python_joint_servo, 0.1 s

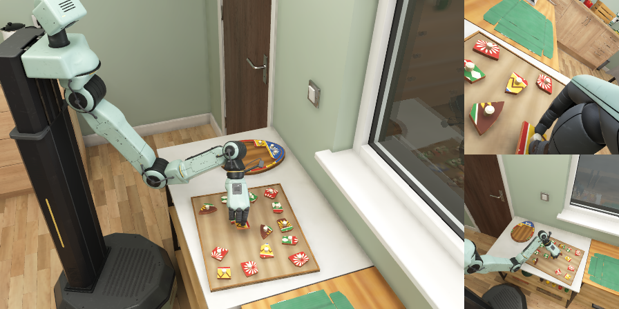R joints 4 28 94 -38 -108 61, 649 -155 820, 0 0 -100, 14 -99 0, 1, tips 19 41 148, 21 70 150, 8 52 83, -13 49 74. Torso joints 530. Base. Camera 762 -1345 2025, -10 79 -60, 99 11 -2
arm.servo_j([0.069, 0.485, 1.640, -0.665, -1.890, 1.067])
arm.gripper.move(0.001)
arm.move_thumb(0.019, 0.041, 0.148)
arm.move_index(0.021, 0.070, 0.150)
arm.move_middle(0.008, 0.052, 0.083)
arm.move_ring(-0.013, 0.049, 0.074)
torso.move(0.530)
base.move(0.000, 0.000, 0.000)

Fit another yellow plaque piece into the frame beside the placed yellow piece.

arm.servo_j([0.039, 0.469, 1.713, -0.642, -1.882, 0.959])
arm.gripper.move(0.000)
arm.move_thumb(0.020, 0.049, 0.146)
arm.move_index(0.023, 0.062, 0.147)
arm.move_middle(0.008, 0.052, 0.080)
arm.move_ring(-0.013, 0.049, 0.072)
